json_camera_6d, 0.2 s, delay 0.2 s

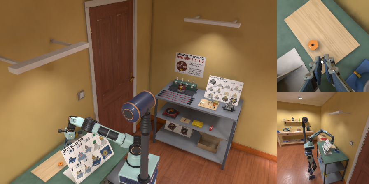R -621 484 1914, -31 91 28, -55 -41 72, 9. Base. Camera 2307, 1 -88 -48
{"arm": {"position": [-0.621, 0.484, 1.914], "rotation": [-0.774, -0.067, -0.630, -0.553, -0.412, 0.724], "gripper": 0.009}, "base": [0.000, 0.000, 0.000]}

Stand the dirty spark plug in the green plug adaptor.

{"arm": {"position": [-0.619, 0.466, 1.916], "rotation": [-0.822, -0.106, -0.560, -0.468, -0.436, 0.769], "gripper": 0.000}, "base": [0.000, 0.000, 0.000]}
